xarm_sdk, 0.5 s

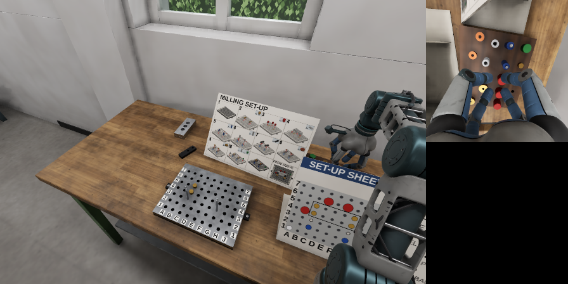R 667 -48 992, 5 2 -100, 76 -65 3, 30, tips 0 -24 158, 24 0 158, 0 24 157, -24 0 157. Base. Head 24 43. Camera 15 197 1553, 67 30 -68, 41 -91 0
arm.set_servo_cartesian([666.9, -48.4, 992.1, 178.4, -2.9, 49.3])
arm.set_gripper_position(157)
arm.move_thumb(0.0, -24.4, 157.6)
arm.move_index(24.4, 0.0, 157.5)
arm.move_middle(0.0, 24.2, 157.4)
arm.move_ring(-24.3, 0.0, 157.4)
base.move(0.0, 0.0, 0.0)
head.move(24.1, 43.0)

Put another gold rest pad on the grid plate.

arm.set_servo_cartesian([740.9, -81.1, 937.3, 179.8, 0.0, 45.9])
arm.set_gripper_position(158)
arm.move_thumb(0.0, -24.6, 157.7)
arm.move_index(24.2, 0.0, 157.5)
arm.move_middle(0.0, 24.3, 157.4)
arm.move_ring(-24.1, 0.0, 157.6)
base.move(-0.1, 0.0, 0.0)
head.move(24.0, 43.0)
